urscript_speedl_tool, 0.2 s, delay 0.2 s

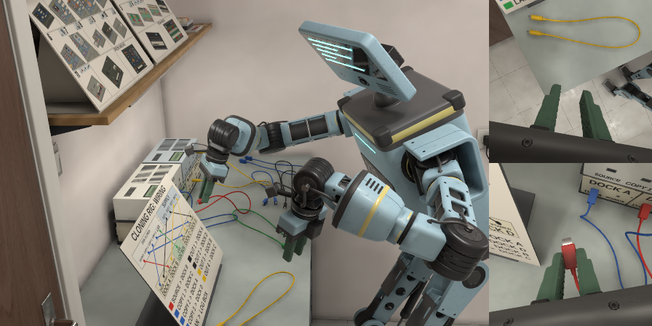R -158 740 1580, -34 93 -9, -35 -4 93, 16. L 77 677 1130, -21 96 21, 70 0 71, 26. Base. Camera 900, -2 37 93, 100 5 0

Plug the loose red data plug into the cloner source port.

speedl(in_tool([0.067, 0.055, 0.107, -0.28, 0.26, 0.82]), a=5) # right
rq_move(228) # right
speedl(in_tool([0.000, 0.000, 0.000, 0.00, 0.00, 0.00]), a=5) # left
rq_move(195) # left
set_base([0.000, 0.000, 0.00])
